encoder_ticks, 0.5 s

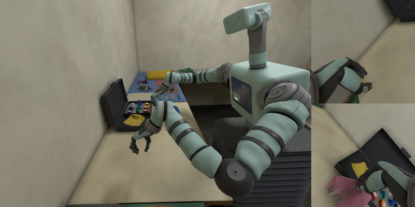R joints 43 69 -26 122 78 -93 78, 513 -274 132, -1 0 -100, 100 4 -1, 0, tips 11 30 105, 18 41 105, 4 43 105. L joints 58 45 -36 107 71 -108 88, 574 161 122, 0 0 -100, -100 0 0, 22, tips 13 -22 104, 18 -56 105, 3 -57 106. Torso joints 186. Base. Camera 494 706 548, 2 -93 -38, -100 -1 -4
2533,2832,1754,3431,2940,985,2935,0,11,30,105,18,41,105,4,43,105,2710,2558,1634,3269,2854,815,3053,22,13,-22,104,18,-56,105,3,-57,106,186,0,0,2048

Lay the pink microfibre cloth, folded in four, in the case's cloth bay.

2642,2723,1697,3196,2923,993,2831,0,19,72,78,14,15,88,4,28,97,2710,2559,1634,3270,2854,814,3054,22,13,-22,104,18,-56,105,3,-57,106,186,0,0,2048
